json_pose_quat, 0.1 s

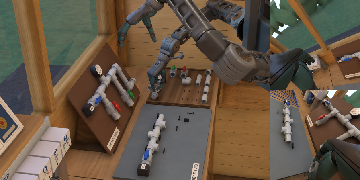R 440 -318 112, 0 0 -100, 85 52 0, 17, tips 15 25 124, 15 69 125, 6 45 63, -10 43 56. L 567 143 554, 0 0 -100, -100 0 0, 96, tips 15 12 123, 21 -106 124, 4 -106 125, -13 -107 122. Base. Camera 686 1536 1107, -6 -88 -47, -99 10 -5
{"right": {"position": [0.440, -0.318, 0.112], "rotation": [0.002, -0.490, -0.872, 0.000], "gripper": 0.017, "thumb": [0.015, 0.025, 0.124], "index": [0.015, 0.069, 0.125], "middle": [0.006, 0.045, 0.063], "ring": [-0.010, 0.043, 0.056]}, "left": {"position": [0.567, 0.143, 0.554], "rotation": [0.000, 0.707, -0.707, 0.000], "gripper": 0.096, "thumb": [0.015, 0.012, 0.123], "index": [0.021, -0.106, 0.124], "middle": [0.004, -0.106, 0.125], "ring": [-0.013, -0.107, 0.122]}, "base": [0.000, 0.000, 0.000]}

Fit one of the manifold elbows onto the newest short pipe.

{"right": {"position": [0.423, -0.264, 0.110], "rotation": [0.002, -0.359, -0.933, 0.000], "gripper": 0.001, "thumb": [0.015, 0.039, 0.120], "index": [0.017, 0.055, 0.121]}, "left": {"position": [0.566, 0.143, 0.554]}}
